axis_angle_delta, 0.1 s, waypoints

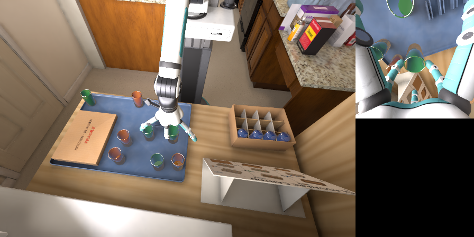R 637 -25 950, 0 0 -100, -24 97 0, 158, tips 0 -118 127, 111 -36 129, 20 29 153, -69 95 129, -33 -11 153. Base. Camera 986 47 1552, -56 -6 -83, -14 99 2

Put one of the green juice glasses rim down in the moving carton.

position: 0.3 -2.9 5.6; rotation: -0.73 -0.49 0.47 0.5; thumb: 0.0 0.0 0.0; index: 0.0 0.0 0.0; middle: -0.2 -0.4 -0.2; ring: 0.0 0.0 -0.1; little: 0.4 0.3 -0.1
base: 0.0 0.0 0.0
